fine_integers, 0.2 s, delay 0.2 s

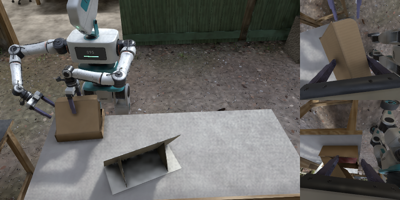R 377 -264 902, 7 76 -64, -100 9 0, 90. L 383 -76 973, 8 0 -100, -100 -1 -8, 116. Base. Camera 1496 523 2045, -74 -8 -66, -8 100 -2
37726,-26398,90156,-16159,17634,7474,8995,38270,-7590,97349,-21858,21713,-856,11563,0,0,0

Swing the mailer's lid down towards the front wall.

37773,-26394,90135,-16192,17624,7481,8995,37617,-7840,97051,-22263,21537,-693,12362,-1,0,0
